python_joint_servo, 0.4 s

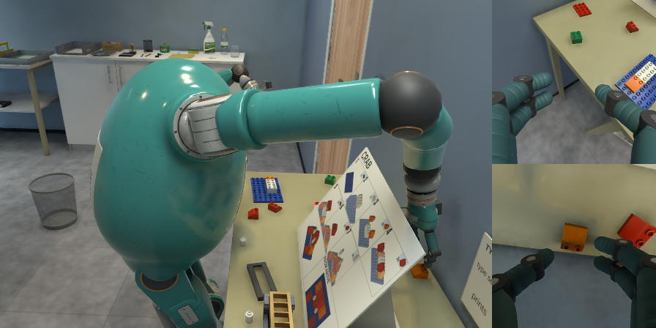R joints 112 69 -124 102 90 -48 -29, 507 -313 860, 18 -8 -98, 12 99 -6, 42, tips 0 -30 146, 12 29 147, -12 29 147. L joints -5 60 31 118 103 -74 48, 377 365 970, 46 -62 -64, -81 -59 -1, 45, tips 0 31 146, 12 -31 146, -12 -30 147. Torso joints 467. Base. Camera -91 -897 1422, 25 87 -43, 97 -26 2
right.servo_j([1.955, 1.202, -2.156, 1.784, 1.571, -0.833, -0.511])
right.gripper.move(0.042)
right.move_thumb(0.000, -0.030, 0.146)
right.move_index(0.012, 0.029, 0.147)
right.move_middle(-0.012, 0.029, 0.147)
left.servo_j([-0.090, 1.046, 0.548, 2.062, 1.791, -1.294, 0.829])
left.gripper.move(0.045)
left.move_thumb(0.000, 0.031, 0.146)
left.move_index(0.012, -0.031, 0.146)
left.move_middle(-0.012, -0.030, 0.147)
torso.move(0.467)
base.move(0.000, 0.000, 0.000)

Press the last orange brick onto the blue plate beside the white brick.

right.servo_j([1.882, 1.166, -2.156, 1.748, 1.522, -0.781, -0.481])
right.gripper.move(0.041)
left.move_middle(-0.012, -0.031, 0.147)
